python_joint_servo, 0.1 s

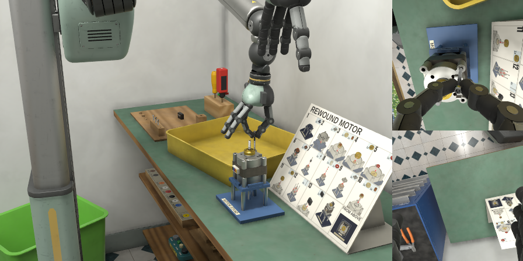R joints 8 133 -14 106 -73 39 13, 362 -561 1348, 0 0 -100, 0 100 0, 126, tips 0 -75 145, 23 74 147, 0 74 147, -23 74 147. L joints 89 -1 -112 81 -69 7 -8, 469 -55 1020, -9 0 -100, 100 -2 -9, 0, tips 0 11 145, 23 -86 142, 0 -7 146, -23 -86 142. Torso joints 940. Base. Camera 13 -1437 1528, 19 93 -32, 98 -21 -3
right.servo_j([0.138, 2.319, -0.251, 1.844, -1.271, 0.689, 0.231])
right.gripper.move(0.126)
right.move_thumb(0.000, -0.075, 0.145)
right.move_index(0.023, 0.074, 0.147)
right.move_middle(0.000, 0.074, 0.147)
right.move_ring(-0.023, 0.074, 0.147)
left.servo_j([1.548, -0.020, -1.955, 1.414, -1.197, 0.122, -0.145])
left.gripper.move(0.000)
left.move_thumb(0.000, 0.011, 0.145)
left.move_index(0.023, -0.086, 0.142)
left.move_middle(0.000, -0.007, 0.146)
left.move_ring(-0.023, -0.086, 0.142)
torso.move(0.940)
base.move(0.000, 0.000, 0.000)

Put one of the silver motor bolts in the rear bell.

left.servo_j([1.540, -0.023, -1.961, 1.406, -1.191, 0.117, -0.149])
left.move_thumb(0.000, 0.006, 0.143)
left.move_middle(0.000, 0.002, 0.142)
